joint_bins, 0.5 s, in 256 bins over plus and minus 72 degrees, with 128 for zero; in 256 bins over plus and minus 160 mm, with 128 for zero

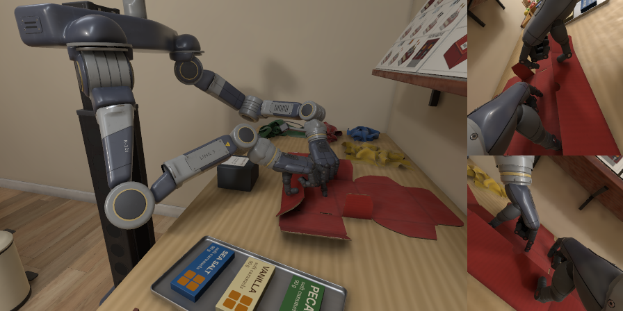R joints 39 34 -82 102 -3 -58 44, 539 -46 42, 36 8 -93, 90 21 37, 28, tips 16 18 106, 16 78 107, 6 44 74, -10 40 66, -21 39 60. L joints 29 59 -72 68 76 -62 -39, 565 62 13, 2 0 -100, -39 92 0, 68, tips 13 10 123, 13 -102 124, 6 -44 70, -10 -41 62, -21 -40 56. Torso joints 532. Base. Camera 526 -714 378, -27 90 -34, 96 28 -1

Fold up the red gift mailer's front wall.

128 128 128 128 128 128 128 85 128 126 129 128 128 128 128 128 128 128 128 128 128 128 128 128 128 128 128 128 128 128 142 128 130 128 128 126 128 128 128 128 128 128 129 127 128 128 128 128 128 128
